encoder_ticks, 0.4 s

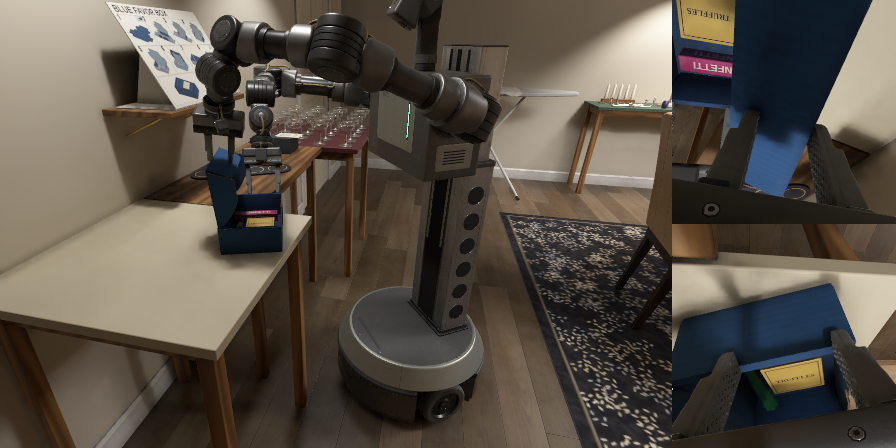R joints 95 29 -95 109 -59 1 97, 518 -67 839, 11 44 -89, -97 26 0, 70. L joints 114 6 -107 62 -68 35 48, 636 31 976, 5 -33 -94, 96 -25 14, 39. Torso joints 591. Base. Camera 709 1023 1242, -33 -84 -43, -93 36 1
3133,2377,968,3292,1375,2060,3146,70,3347,2115,828,2756,1276,2452,2596,39,591,0,0,2048

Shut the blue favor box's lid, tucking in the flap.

3126,2366,957,3285,1370,2049,3141,70,3324,2163,866,2857,1292,2375,2641,30,590,0,0,2048
